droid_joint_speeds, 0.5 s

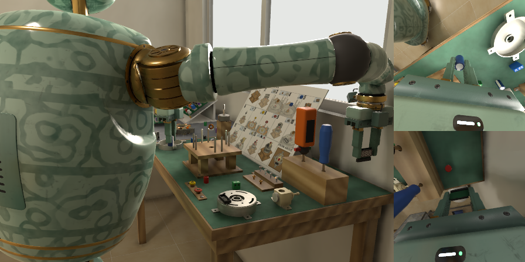R joints 121 68 -120 69 -109 97 -81, 519 -562 121, 1 0 -100, 76 -65 1, 43. L joints 91 19 -84 90 116 -113 24, 522 59 77, 1 1 -100, 99 11 1, 20. Torso joints 239. Base. Camera -428 -607 389, 84 49 -24, 50 -86 -1

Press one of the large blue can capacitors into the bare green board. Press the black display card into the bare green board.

[0.62, -0.13, -0.19, -0.06, -0.20, 0.65, -0.30, 0.70, -0.01, -0.01, 0.12, 0.00, 0.10, -0.19, -0.53, 0.99, -0.001, 0.000, 0.000, 0.000]
